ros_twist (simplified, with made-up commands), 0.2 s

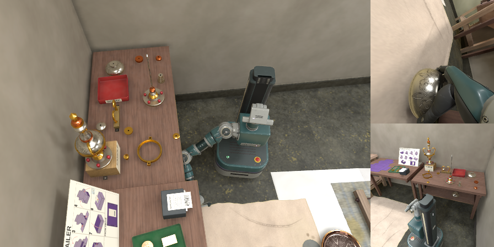R 593 -344 38, 9 -36 -93, 97 24 0, 96, tips 16 -20 119, 21 115 119, 4 116 120, -13 111 119, -28 107 100. Base. Camera 1025 -344 2165, -52 -5 -86, -10 99 0

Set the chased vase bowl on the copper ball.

twist: {linear: {x: 0.001, y: 0.002, z: 0.008}, angular: {x: 0.00, y: 0.00, z: 0.00}}
gripper: {position: 0.096}
thumb: {thumb_x: -0.008, thumb_y: -0.008, thumb_z: -0.001}
index: {index_x: 0.003, index_y: -0.008, index_z: 0.000}
middle: {middle_x: 0.000, middle_y: 0.000, middle_z: 0.000}
ring: {ring_x: 0.000, ring_y: 0.000, ring_z: 0.000}
little: {little_x: 0.000, little_y: 0.000, little_z: 0.000}
cmd_vel: {linear: {x: 0.000, y: 0.000}, angular: {z: 0.00}}
